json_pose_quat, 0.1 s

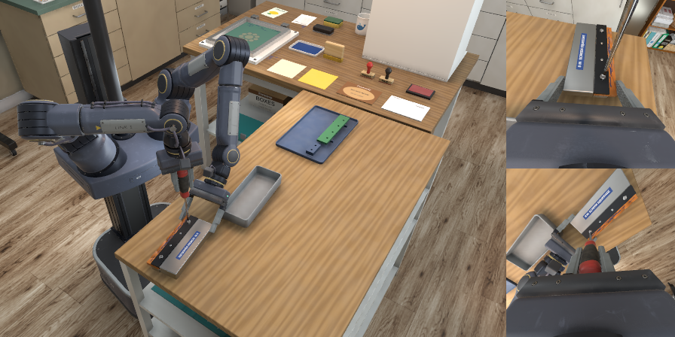R 490 -103 186, 0 0 -100, -36 -93 0, 29. L 504 -81 23, 26 -78 -58, -95 -31 0, 96. Camera 1221 -571 996, -53 53 -66, 71 71 1
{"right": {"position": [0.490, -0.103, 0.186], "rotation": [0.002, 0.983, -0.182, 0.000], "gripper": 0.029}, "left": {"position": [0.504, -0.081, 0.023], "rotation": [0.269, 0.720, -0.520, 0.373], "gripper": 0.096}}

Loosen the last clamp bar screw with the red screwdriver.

{"right": {"position": [0.492, -0.109, 0.193], "rotation": [0.002, 0.920, -0.391, -0.001], "gripper": 0.000}, "left": {"position": [0.504, -0.081, 0.024], "rotation": [0.270, 0.719, -0.520, 0.372], "gripper": 0.087}}
